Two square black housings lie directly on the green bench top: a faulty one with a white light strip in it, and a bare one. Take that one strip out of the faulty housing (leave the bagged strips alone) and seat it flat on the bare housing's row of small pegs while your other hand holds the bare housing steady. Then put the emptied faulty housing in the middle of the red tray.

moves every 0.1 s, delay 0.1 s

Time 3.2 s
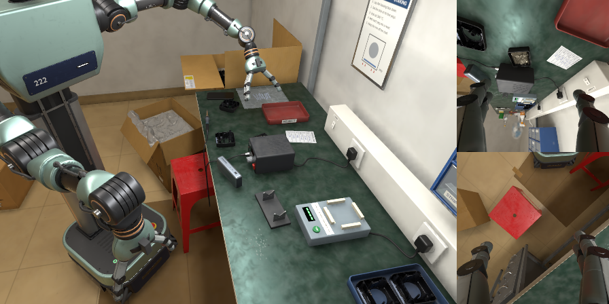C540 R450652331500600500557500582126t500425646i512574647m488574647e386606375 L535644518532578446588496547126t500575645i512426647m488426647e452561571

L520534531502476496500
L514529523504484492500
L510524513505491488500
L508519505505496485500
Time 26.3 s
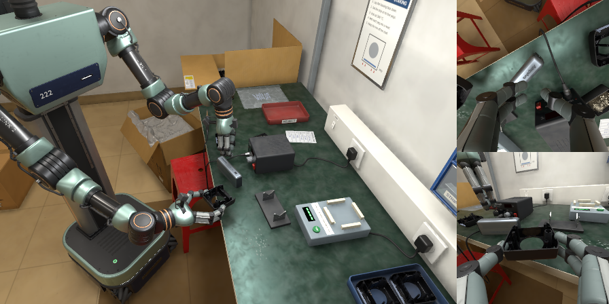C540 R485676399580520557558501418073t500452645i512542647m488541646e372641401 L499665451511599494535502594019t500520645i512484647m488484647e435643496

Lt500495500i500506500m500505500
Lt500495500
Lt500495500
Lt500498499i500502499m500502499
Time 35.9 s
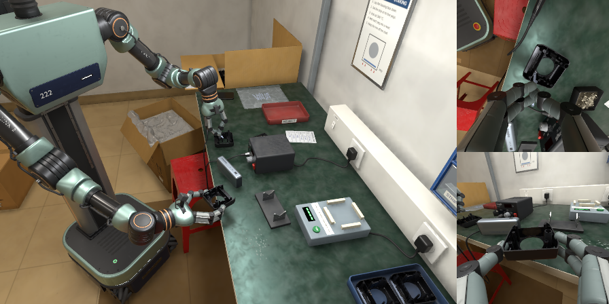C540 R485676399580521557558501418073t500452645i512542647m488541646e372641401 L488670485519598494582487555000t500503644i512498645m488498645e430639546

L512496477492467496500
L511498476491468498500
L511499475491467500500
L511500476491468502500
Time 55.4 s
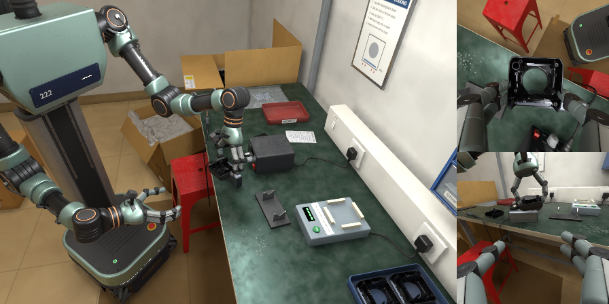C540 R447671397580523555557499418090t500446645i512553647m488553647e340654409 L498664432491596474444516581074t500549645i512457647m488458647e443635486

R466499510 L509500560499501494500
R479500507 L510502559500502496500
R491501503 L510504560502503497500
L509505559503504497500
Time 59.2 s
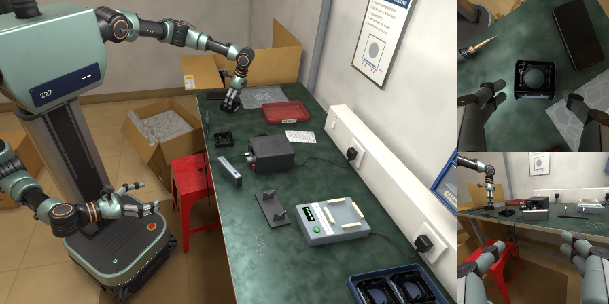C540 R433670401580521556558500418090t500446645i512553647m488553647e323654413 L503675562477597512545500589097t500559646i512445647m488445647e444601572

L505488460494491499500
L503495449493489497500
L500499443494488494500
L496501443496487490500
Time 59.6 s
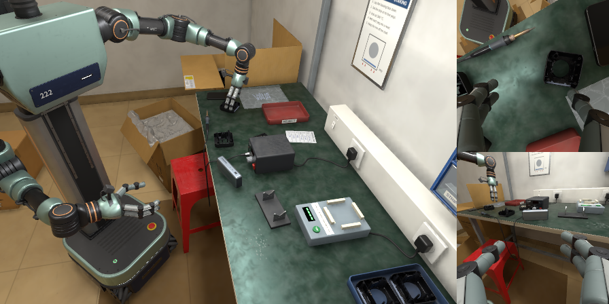C540 R433670401580521556558500418090t500446645i512553647m488553647e323654413 L503668544480598501533506594112t500565646i512437647m488436647e445596573

L492502441498486487500
L487504444500487486500
L485505448501488485500t500499500
L487506456501490485500
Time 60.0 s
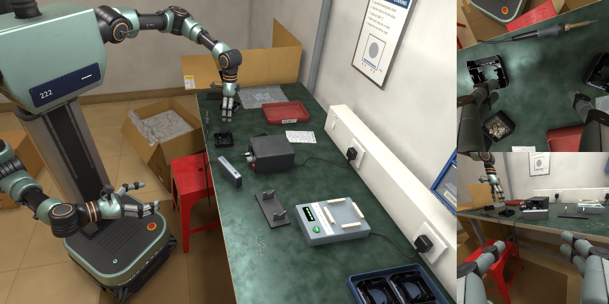C540 R433670401580521556558500418090t500446645i512553647m488553647e323654413 L497668520500600498515502599112t500566645i512437647m488436647e445589575

L488506462500491485500
L488507468500492485500
L487507472500493484500
L488506476500494484500
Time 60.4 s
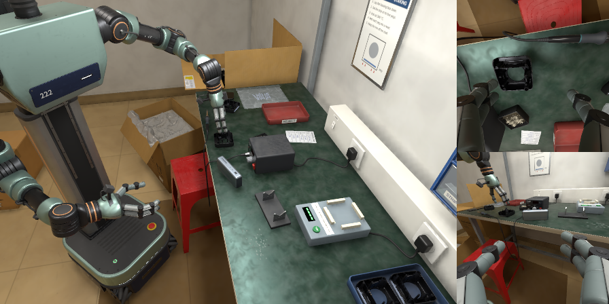C540 R433670401580521556558500418090t500446645i512553647m488553647e323654413 L491670504523597500502499600111t500565645i512436647m488436647e438609572

L488507479501494485500
L490507482501495487500
L491506486500496489500
L495505492500497493500
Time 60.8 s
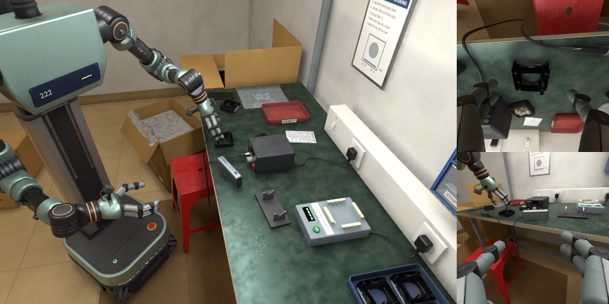C540 R433670401580521556558500418090t500446645i512553647m488553647e323654413 L486672495543590503493500600111t500565645i512436647m488436647e421634559

L499503497
hold
hold
hold
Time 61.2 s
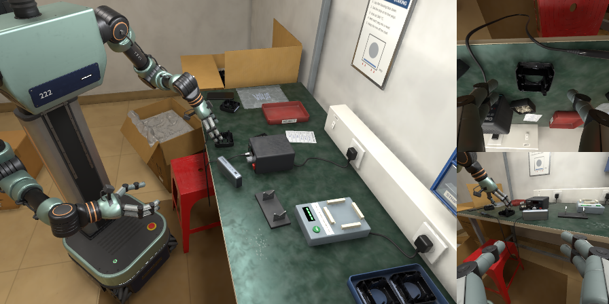C540 R433670401580521556558500418090t500446645i512553647m488553647e323654413 L485672494547588504491500600111t500565645i512436647m488436647e414641554

hold
hold
hold
L502509501t500495500i500504500m500504500
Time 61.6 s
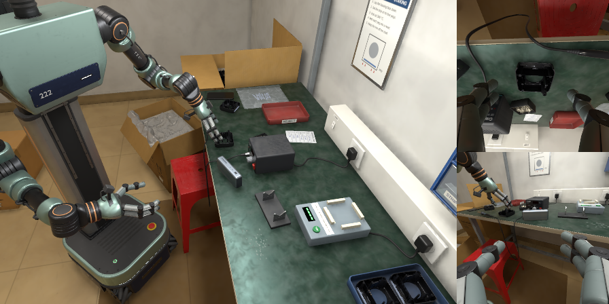C540 R433670401580521556558500418090t500446645i512553647m488553647e323654413 L485672494547588504491500600111t500565645i512436647m488436647e414641554

L502516501
L503519501i500504500m500504500
L504518501t500498500i500505500m500504500
L505518500t500498500m500504500
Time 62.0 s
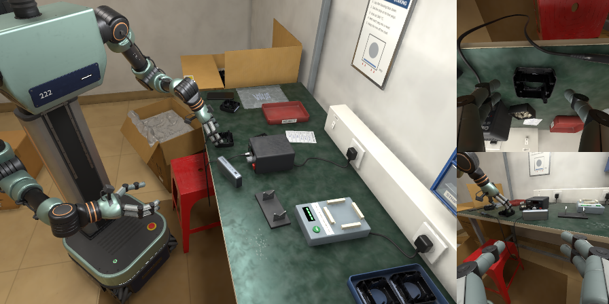C540 R433670401580521556558500418090t500446645i512553647m488553647e323654413 L486678494547588504491500600102t500560645i512441647m488440647e411642552

L505518500t500498500i500505500m500504500
L505516501t500497500i500505500m500504500
L504514501t500497500i500505500m500504500
L503508500t500497500i500505500m500504500
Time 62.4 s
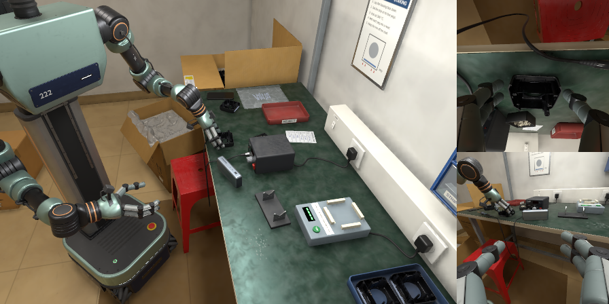C540 R433670401580521556558500418090t500446645i512553647m488553647e323654413 L487684494547588504491500600095t500558646i512446647m488444647e408644550

L502504500t500497500i500505500m500504500
Lt500497500i500505500m500504500
Lt500496500i500505500m500504500
Lt500496500i500505500m500505500
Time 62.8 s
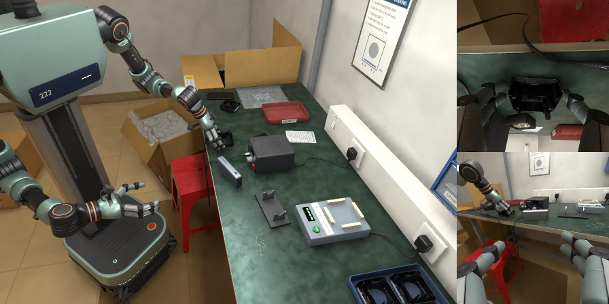C540 R433670401580521556558500418090t500446645i512553647m488553647e323654413 L488685494547588504491500600086t500554645i512452647m488449647e408644549

Lt500496500i500505500m500505500
Lt500496500i500505500m500505500
Lt500496500i500505500m500505500
Lt500501500i500501500m500505500
Lt500499500m500501500
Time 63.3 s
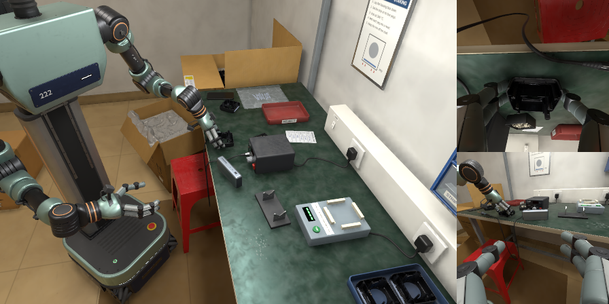C540 R433670401580521556558500418090t500446645i512553647m488553647e323654413 L488685494547588504491500600077t500550645i512456647m488455647e408644549

Lt500493500i500505500m500504500
Lt500485499i500510499m500508499
L501500501t500482499i500513499m500512499
L501491501i500513499
L502480500t500482499i500515499m500514499
L507472502
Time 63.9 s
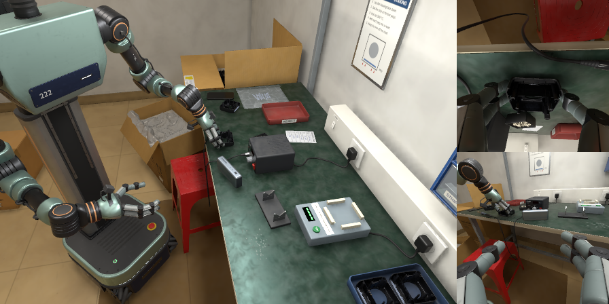C540 R433670401580521556558500418090t500446645i512553647m488553647e323654413 L487683494547588504491500600074t500548645i512457646m488456647e409644550

L514471505
L530482511501502501500
L546492517500503501500
L553498522500503500500
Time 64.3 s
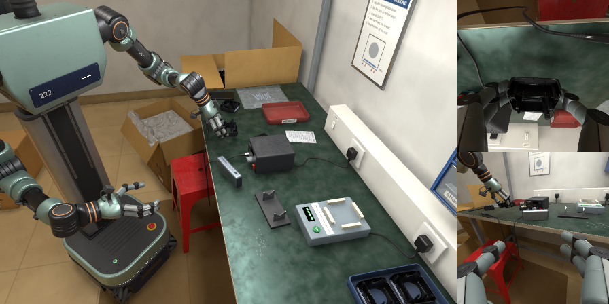C540 R433670401580521556558500418090t500446645i512553647m488553647e323654413 L494672497547588504493499600074t500548645i512457646m488457647e422636557

L554499524500503500500
L552500526500503500500
L551501528500503500500
L550502531500503499500
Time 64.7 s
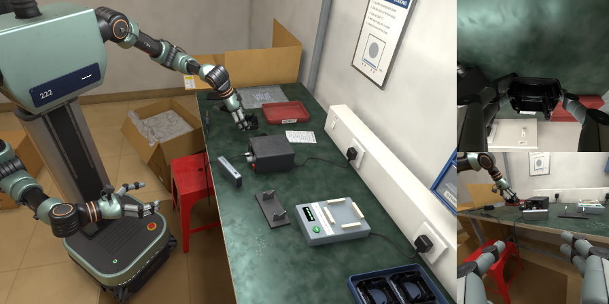C540 R433670401580521556558500418090t500446645i512553647m488553647e323654413 L517671507546589502497499600074t500548645i512457646m488457647e436623563

L550502534500503499500
L548502536500503499500
L545502537500503500500
L544503540500503500500
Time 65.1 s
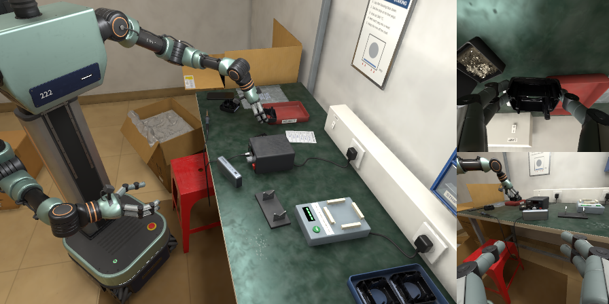C540 R433670401580521556558500418090t500446645i512553647m488553647e323654413 L538670521547588499502500600074t500548645i512457646m488457647e443618561

L542505541500503499500
L540506541
L535506538501502499500
L527506530
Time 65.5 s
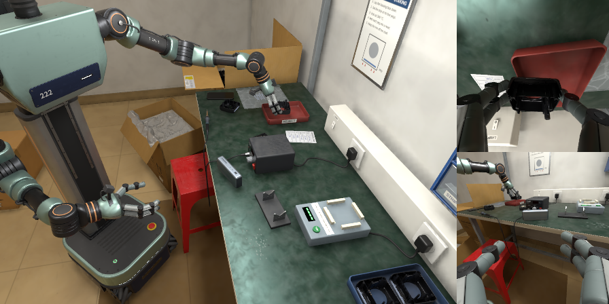C540 R433670401580521556558500418090t500446645i512553647m488553647e323654413 L553671537546589497506500600074t500548645i512457646m488457647e452617553

L519505521501501500500
L512503512
L506503504
hold
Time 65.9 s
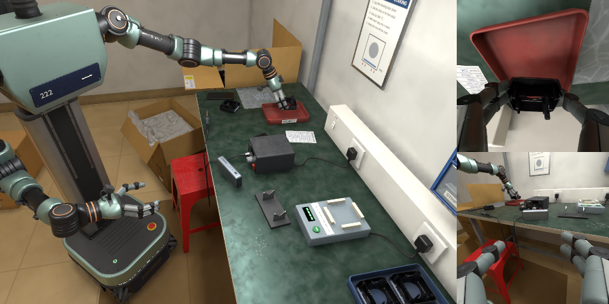C540 R433670401580521556558500418090t500446645i512553647m488553647e323654413 L563672549546588496508500600074t500548645i512457646m488457647e459613546

hold
hold
hold
L504503501
L505503501
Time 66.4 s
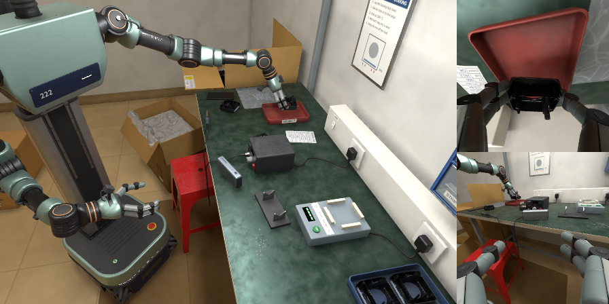C540 R433670401580521556558500418090t500446645i512553647m488553647e323654413 L563672549547588497508499600074t500548645i512457646m488457647e459613546

hold
hold
hold
L503509502
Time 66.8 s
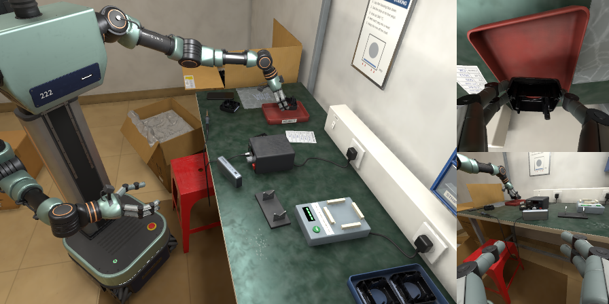C540 R433670401580521556558500418090t500446645i512553647m488553647e323654413 L564672548547588497508499600074t500548645i512457646m488457647e459613545

L503516502
L504519502
L504520502499500500500
L504519502
